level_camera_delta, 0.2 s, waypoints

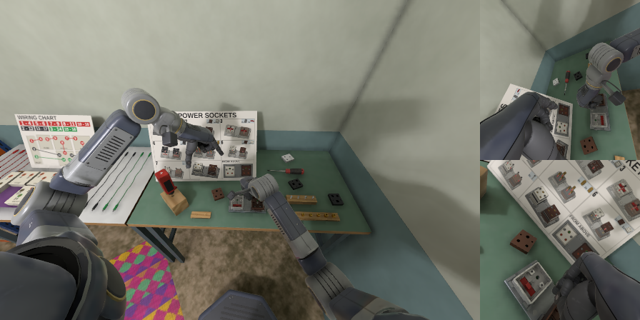R 27 618 399, 0 100 -1, -31 1 95, 0, tips 22 44 81, 17 47 124, 6 43 74, -10 40 66, -22 39 60. L -114 370 383, 0 100 0, -86 0 -51, 71, tips 15 12 123, 15 -105 124, 6 -44 74, -10 -40 66, -21 -39 60. Base. Camera 693, 0 70 71, 100 0 0

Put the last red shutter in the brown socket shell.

R548491520500499500500t500500500i500501501m500500500r500500500l500500500 L500500500500500500501t500501500i500499500m500500500r500500500l500500500 B500500500
